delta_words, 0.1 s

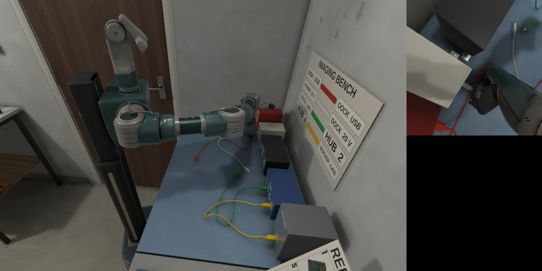R 256 655 922, 12 82 57, -13 58 -81, 0, tips 17 38 107, 20 53 109, 7 45 62, -10 43 55, -22 42 50. Base. Camera 1509, -1 59 81, 100 1 0

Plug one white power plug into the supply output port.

R right 5 up 1 tipaway 0 open 1t501511494i501489493r500500500l501500500 B500500500
